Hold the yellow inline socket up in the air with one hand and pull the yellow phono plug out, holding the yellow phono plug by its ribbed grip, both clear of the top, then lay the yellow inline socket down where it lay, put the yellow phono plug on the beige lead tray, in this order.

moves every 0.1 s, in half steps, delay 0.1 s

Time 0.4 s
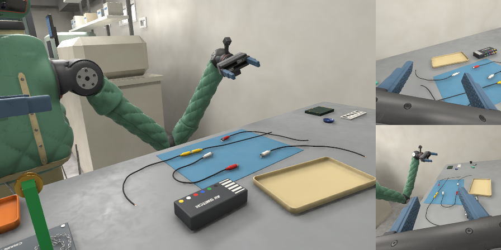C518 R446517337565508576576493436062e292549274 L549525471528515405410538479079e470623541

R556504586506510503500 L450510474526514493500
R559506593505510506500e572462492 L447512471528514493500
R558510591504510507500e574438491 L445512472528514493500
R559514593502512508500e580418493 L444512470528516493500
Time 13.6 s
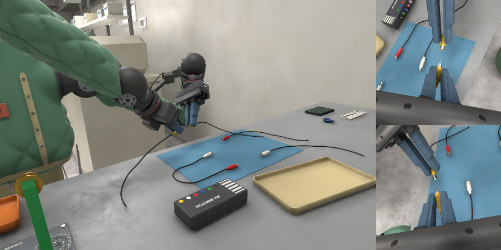C518 R490559417545569556578500437009e381448325 L499560428493576435430542557010e485591563

R505516502500514500500 L496474502
R512528501499526498500 L496454502
R516534501499532498500 L496438502
R517540498500536500500 L496430502
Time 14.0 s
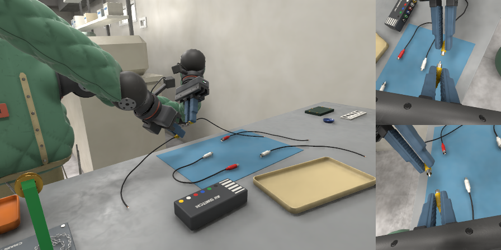C518 R492563417550569552572500430009e383446330 L499555428493576435430542557010e487588563

R514542497502536499500 L496432502
R509540495499530498500 L496446502
R503534496499520498500 L496464500
R502524499499510498500 L496480500500500500500
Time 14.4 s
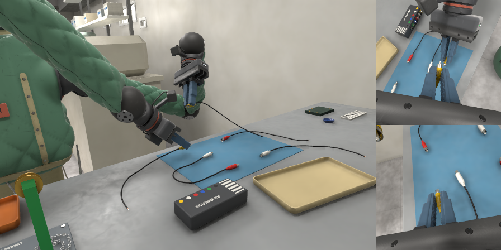C518 R495572416561569539553501415009e391441344 L499543428493576435430542557010e495578562

R498518501500504500518
R498508501
hold
hold
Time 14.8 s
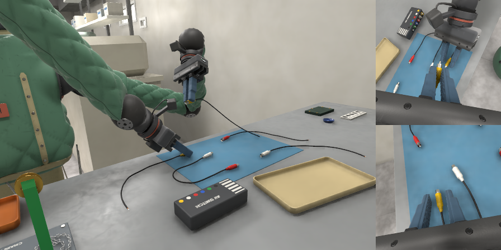C518 R496576416563569536549500413027e394442347 L499541428493576435430542557010e496576562

hold
hold
hold
hold
